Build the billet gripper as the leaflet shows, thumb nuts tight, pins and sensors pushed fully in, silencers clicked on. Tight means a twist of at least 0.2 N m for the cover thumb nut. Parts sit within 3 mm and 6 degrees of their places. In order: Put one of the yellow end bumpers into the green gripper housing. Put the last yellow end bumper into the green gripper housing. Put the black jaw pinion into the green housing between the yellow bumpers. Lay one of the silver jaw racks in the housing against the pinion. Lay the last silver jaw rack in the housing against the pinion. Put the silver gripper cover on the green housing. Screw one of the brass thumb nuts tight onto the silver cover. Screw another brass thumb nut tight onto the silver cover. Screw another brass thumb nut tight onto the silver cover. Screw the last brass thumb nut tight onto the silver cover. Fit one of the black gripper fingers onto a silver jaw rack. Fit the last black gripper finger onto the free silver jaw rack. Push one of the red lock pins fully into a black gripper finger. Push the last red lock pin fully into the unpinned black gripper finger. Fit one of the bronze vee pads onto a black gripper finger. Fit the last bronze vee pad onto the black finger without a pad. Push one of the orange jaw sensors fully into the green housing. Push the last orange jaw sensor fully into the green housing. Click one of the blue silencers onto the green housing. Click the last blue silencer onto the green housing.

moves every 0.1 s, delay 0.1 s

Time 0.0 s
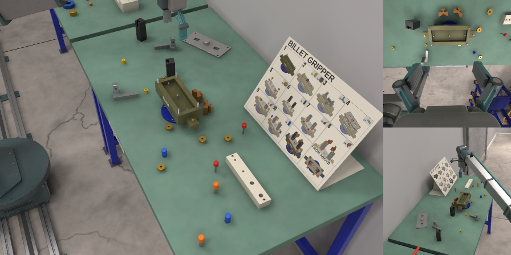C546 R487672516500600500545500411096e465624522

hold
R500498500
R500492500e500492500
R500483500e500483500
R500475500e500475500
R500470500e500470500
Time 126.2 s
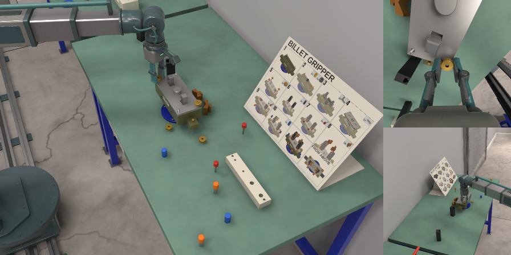C546 R470729530500600500427500432024e446672529

R500500500500567500500
R500501500500566500500
R500501500500566500500
R500501500500566500500
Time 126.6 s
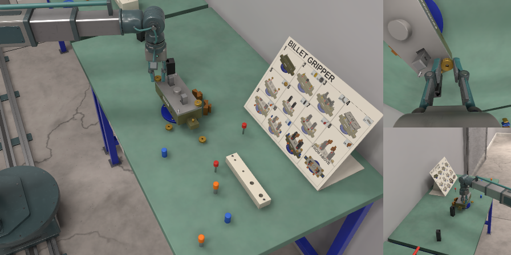C546 R470729530500600500400500498024e446672529

R500501500500566500500
R500501500500565500500
R500501500500555500500
R500501500500542500500
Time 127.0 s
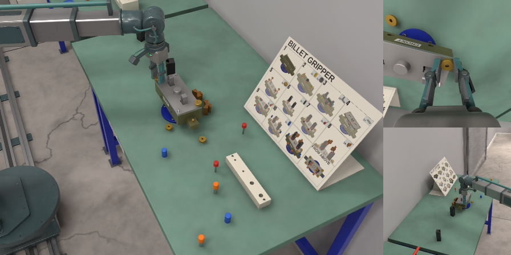C546 R470729530500600500438500579024e446672528

R500500500500525500500
hold
hold
hold
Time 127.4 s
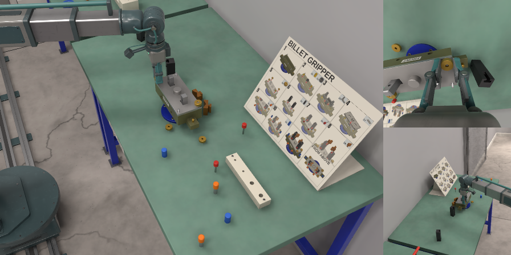C546 R471729530500600500473500596024e446672528

hold
R500500500500488500510
R500500500500475500507
R500500500500458500500
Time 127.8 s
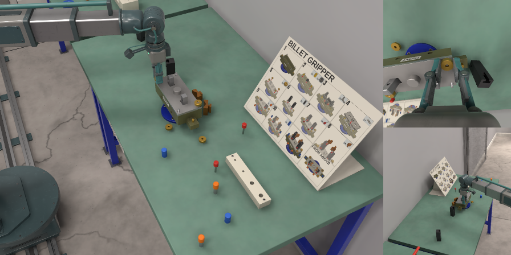C546 R471729530500600500466500594024e446672528

R500500500500445500500
R500500500500437500500
R500500500500434500500
R500500500500434500500
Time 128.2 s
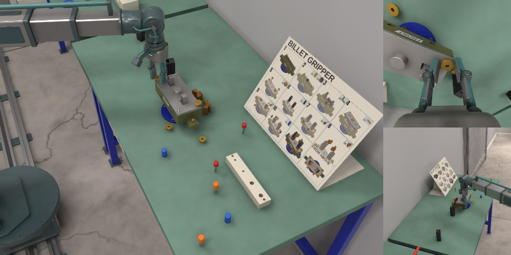C546 R470729530500600500420500560031e446672529

R500500500500434500500
R500500500500434500500
R500500500500434500500
R500500500500434500500
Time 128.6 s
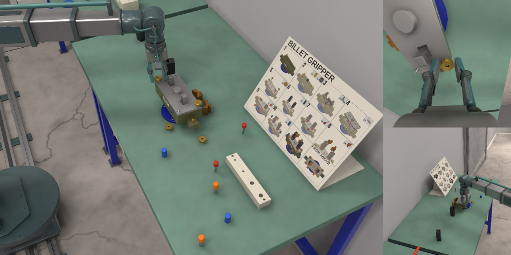C546 R470729530500600500404500472031e446672529

R500500500500433500500
R500500500500433500500
R500500500500434500500
R500500500500434500500
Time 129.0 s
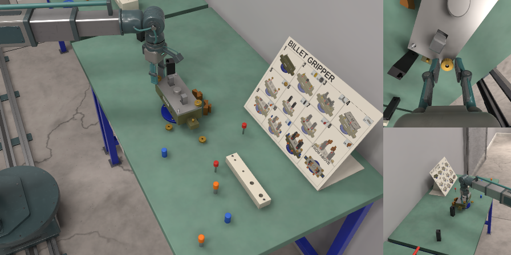C546 R470729530500600500457500410031e446672529

R500500500500434500500
R500500500500434500500
R500500500500434500500
R500500500500434500500
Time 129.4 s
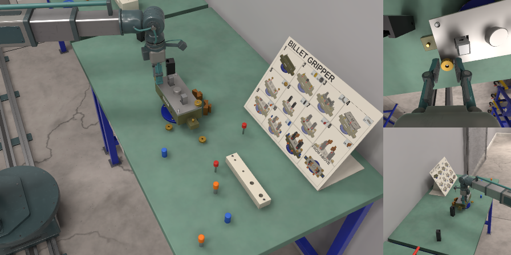C546 R470729530500600500537500407031e445672529

R500500500500433500500
R500500500500433500500
R500500500500434500500
R500500500500434500500
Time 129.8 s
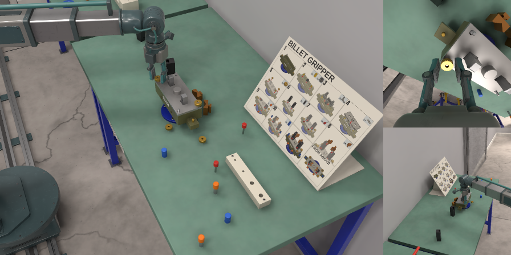C546 R470729530500600500590500455031e446672528

R500500500500434500500
R500500500500434500500
R500500500500434500500
R500500500500434500500
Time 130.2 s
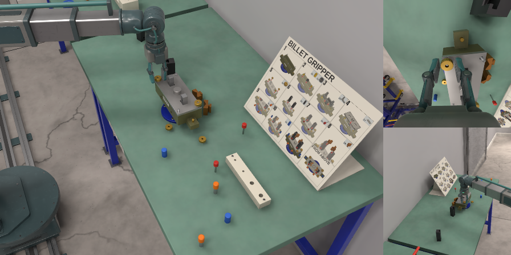C546 R470729530500600500589500545031e446672528

R500500500500435500500
R500500500500445500500
R500500500500460500483
R500500500500487500500
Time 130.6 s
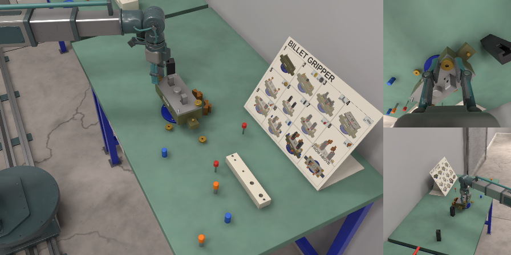C546 R471729530500600500535500594031e446672529

R500500500500513500500
R500500500500538500500
R500500500500555500500
R500500500500563500500
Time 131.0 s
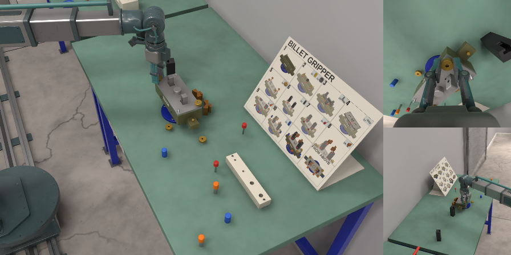C546 R470729530500600500552500585024e446672529

R500501500500566500500
R500501500500566500500
R500501500500566500500
R500501500500566500500
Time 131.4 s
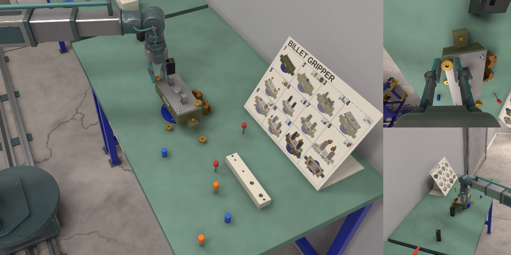C546 R470729530500600500598500520024e446672528

R500501500500567500500
R500501500500567500500
R500501500500566500500
R500501500500566500500
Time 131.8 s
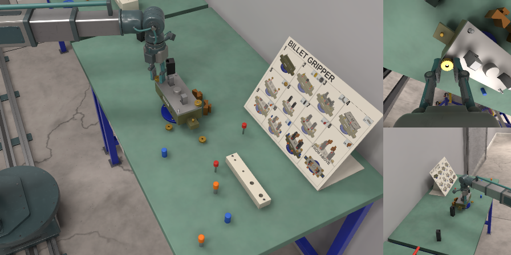C546 R470729530500600500586500450024e446672528

R500501500500566500500
R501501500500567500500
R501501500500566500500
R501501500500566500500
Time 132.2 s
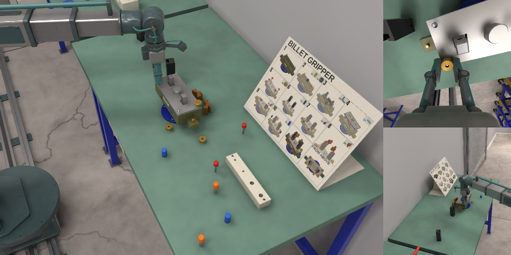C546 R470729530500600500521500402024e445672528

R501501500500566500500
R501501500500567500500
R501501500500567500500
R501501500500566500500
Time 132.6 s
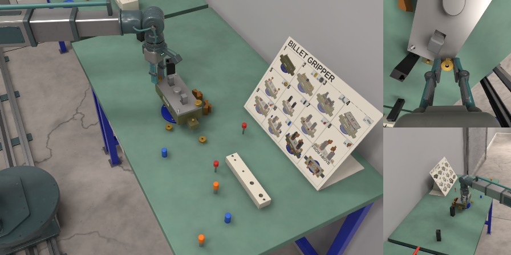C546 R470729530500600500434500425024e445672529

R500501500500566500500
R500501500500566500500
R500501500500567500500
R500501500500567500500
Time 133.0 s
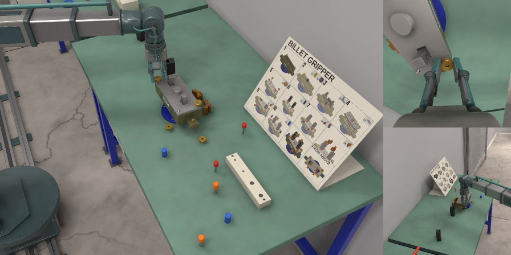C546 R470729530500600500400500498024e445672529

R500501500500566500500
R500501500500566500500
R500501500500564500500
R500501500500555500500
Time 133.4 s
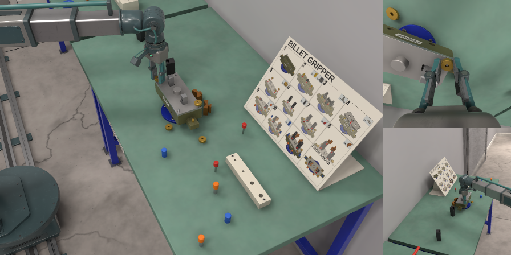C546 R470729530500600500424500565024e445672529

R500501500500542500500
R500501500500525500500
hold
hold
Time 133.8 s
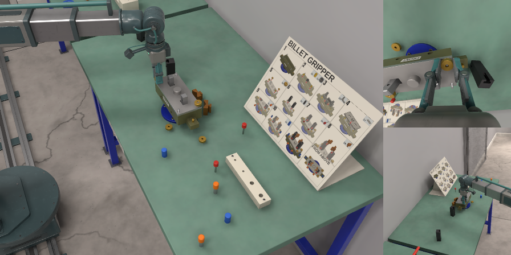C546 R470729530500600500472500596024e446672529

hold
hold
R500501500500488500510
R500501500500475500507
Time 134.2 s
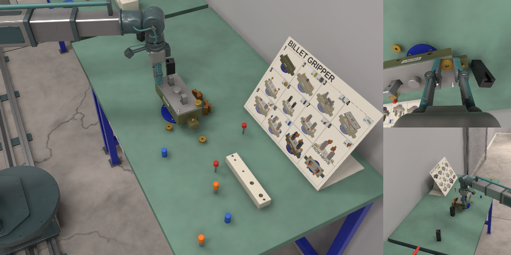C546 R470729530500600500473500596024e446672529

R500501500500457500500
R500500500500444500500
R500500500500437500500
R500500500500434500500
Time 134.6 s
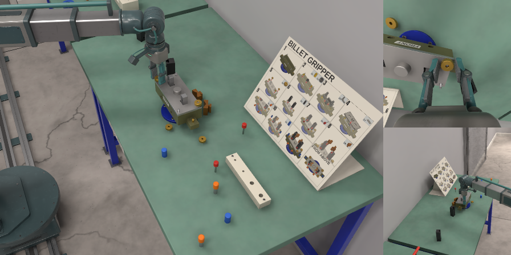C546 R471729530500600500434500575031e445673529

R500500500500434500500
R500500500500434500500
R500500500500434500500
R500500500500434500500
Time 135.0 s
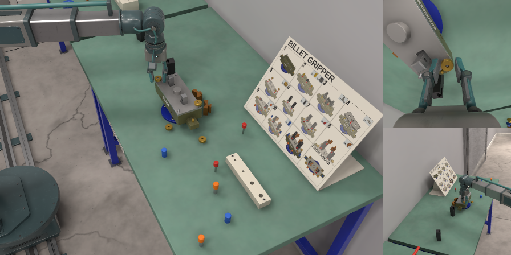C546 R470729530500600500400500502031e445673529

R500500500500434500500
R500500500500434500500
R500500500500433500500
R500500500500433500500
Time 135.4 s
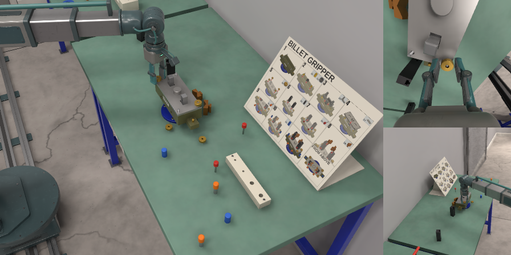C546 R470729530500600500439500421031e445673528

R500500500500434500500
R500500500500434500500
R500500500500434500500
R500500500500434500500
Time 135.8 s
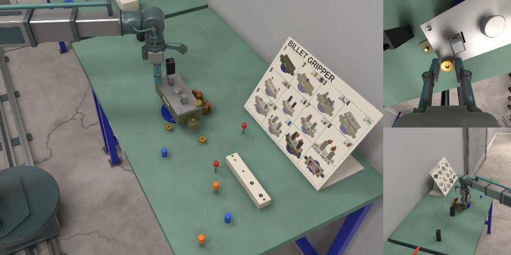C546 R471729530500600500517500401031e445673528

R500500500499434500500
R500500500499434500500
R500500500500433500500
R500500500500433500500
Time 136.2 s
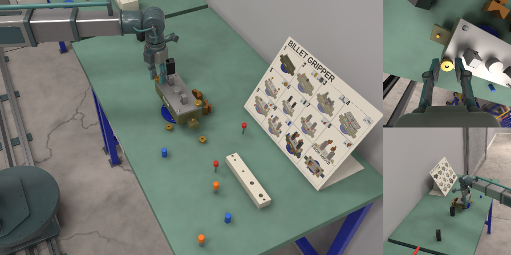C546 R471729530500600500584500446031e446673529

R500500500500434500500
R500500500500434500500
R500500500500434500500
R500500500500434500500
